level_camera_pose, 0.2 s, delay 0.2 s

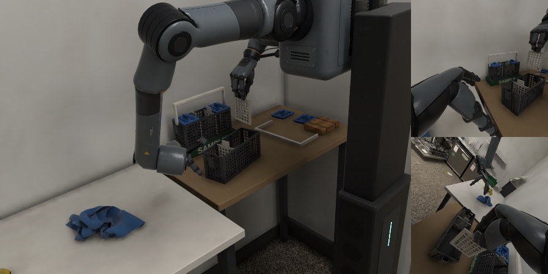R 94 480 1365, -11 99 2, -69 -6 -72, 0, tips 16 39 123, 24 53 125, 6 52 124, -14 42 57. L -113 563 1047, 32 77 56, 58 31 -76, 96, tips 17 13 122, 29 -106 123, 6 -107 125, -18 -107 121. Camera 741, -4 42 91, 100 10 0
R523620591489599502431494428000t500500500i500500500m500500500r500500500 L472641512532577556558531424096t500500500i500500500m500500500r500500500

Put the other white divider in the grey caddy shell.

R518624579489599500441493420000t507536480i498477488m500481488r500501500
